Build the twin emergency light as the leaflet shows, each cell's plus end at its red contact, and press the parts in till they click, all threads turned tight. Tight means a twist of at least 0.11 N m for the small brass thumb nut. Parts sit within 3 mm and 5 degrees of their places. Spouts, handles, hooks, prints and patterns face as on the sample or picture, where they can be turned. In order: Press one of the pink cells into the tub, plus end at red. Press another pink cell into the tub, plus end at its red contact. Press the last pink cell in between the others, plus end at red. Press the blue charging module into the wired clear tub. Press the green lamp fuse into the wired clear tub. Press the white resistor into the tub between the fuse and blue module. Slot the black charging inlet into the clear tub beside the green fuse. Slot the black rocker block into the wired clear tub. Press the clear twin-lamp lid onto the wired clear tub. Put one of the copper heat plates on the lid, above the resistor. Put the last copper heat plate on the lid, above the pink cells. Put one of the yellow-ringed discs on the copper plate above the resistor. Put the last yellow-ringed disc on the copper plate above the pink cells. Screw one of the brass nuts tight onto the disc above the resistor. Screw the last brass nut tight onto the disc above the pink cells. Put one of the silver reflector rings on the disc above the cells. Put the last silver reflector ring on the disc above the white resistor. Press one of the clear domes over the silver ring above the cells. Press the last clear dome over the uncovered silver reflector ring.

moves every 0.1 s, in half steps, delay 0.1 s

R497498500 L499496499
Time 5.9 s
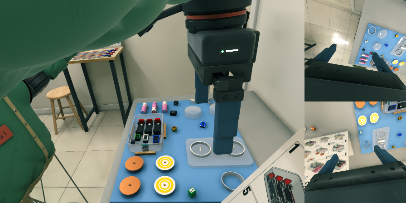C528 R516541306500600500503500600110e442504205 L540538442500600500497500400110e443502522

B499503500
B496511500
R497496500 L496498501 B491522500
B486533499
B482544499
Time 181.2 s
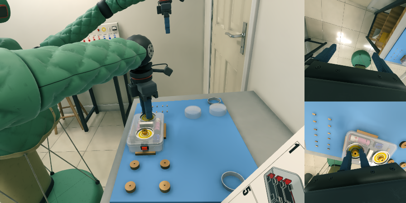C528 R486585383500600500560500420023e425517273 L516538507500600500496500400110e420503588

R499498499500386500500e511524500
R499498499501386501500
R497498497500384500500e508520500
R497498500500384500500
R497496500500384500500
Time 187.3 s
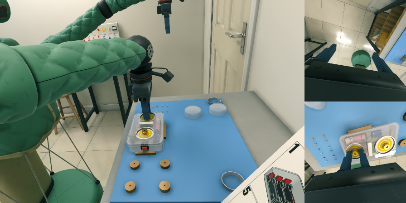C528 R486585383500600500513500401024e425513273 L516537507500600500496500400110e420502588

R499498499500384500500
R497498500500384500500e513524502
R497496500500382500500
R499498499500382500500e511524500
R499498499500384500500
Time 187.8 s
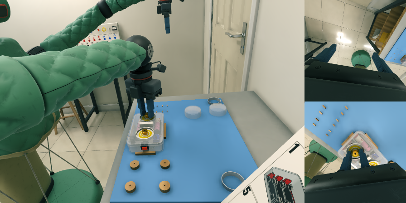C528 R486585383500600500587500450024e426518272 L516538507500600500496500400110e420502588

R499498499500384500500e510522502
R497498500501384501500
R499496499500384500500e510522502
R497498497500386500500
R497498497500384500500e510518505
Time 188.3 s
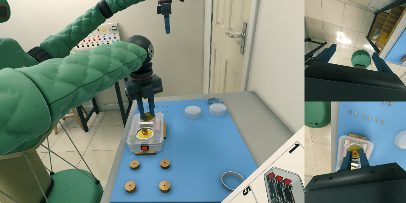C528 R486585383500600500583500556024e427524271 L516538507500600500496500400110e420502588

R497498500500384500500
R499496501500384500500
R499498499500386500500e510524502
R499498499500384500500
R499498499500386500500e508516503
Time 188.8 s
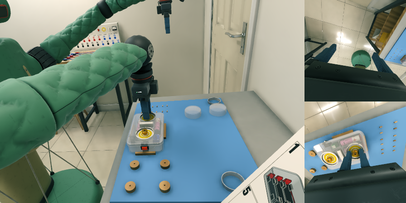C528 R486585383500600500506500600024e427527271 L516538507500600500496500400110e420503588

R497500500500384500487
R499496499500408500500
R497496497500442500500e507510504
R497498497500504500500
R499498499500566500500
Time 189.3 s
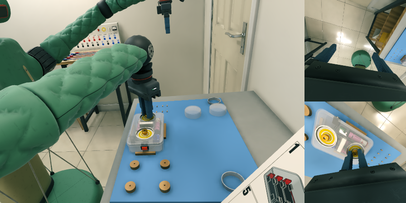C528 R486585383500600500436500577017e428530271 L516538507500600500496500400110e420503588

R497498500500604500500e505488509
R497498500500616500493
R497498500500618500500
R499498499500614500500e504488507
R499498499500614500500
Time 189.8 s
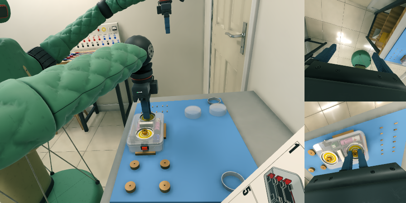C528 R486585383500600500532500595017e427526271 L516538507500600500496500400110e420503588

R499498499500614500500e504486507
R499498499500618500500
R499498499500614500500e504488507
R499498499500616500500
R497498500500616500500e503482509
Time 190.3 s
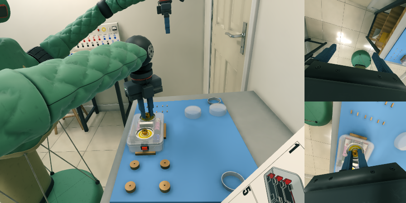C528 R486585383500600500597500523017e426522272 L516538507500600500496500400110e420503588

R499498499500616500500
R499498499500616500500
R499498499500616500500e505484511
R499498499500616500500
R499498499500614500500
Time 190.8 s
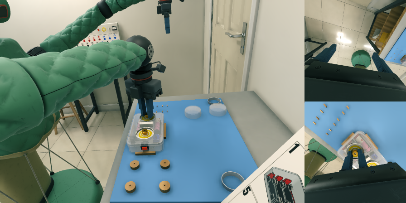C528 R486585383500600500571500429017e425517272 L516538507500600500496500400110e420502588

R499498499500616500500e505484511
R499498499500618500500
R499498499500616500500e504478513
R499498499500614500500
R499498499500616500500
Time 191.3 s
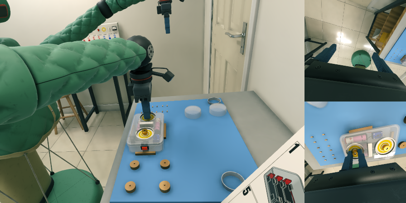C528 R486585383500600500477500403017e424512274 L516538507500600500496500400110e420502588

R499498499500616500500e504480513
R499498499500614500500
R499498499500616500500e504476516
R499498499500618500500
R497498497500606500510
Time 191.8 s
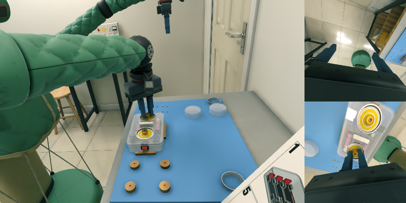C528 R486585383500600500405500469017e423505276 L516538507500600500496500400110e420502588

R497498497499572501507e505484514
R497498497499536501500
R497496500500514500500
hold
hold
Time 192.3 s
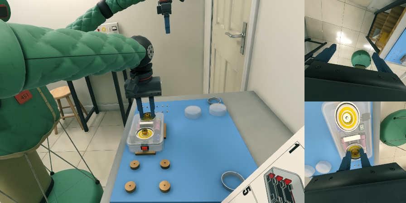C528 R486585383500600500400500504027e422502277 L516538507500600500496500400110e420503588

R499498499500500500500
hold
hold
hold
R499498499500452500500
R499498499500406500500
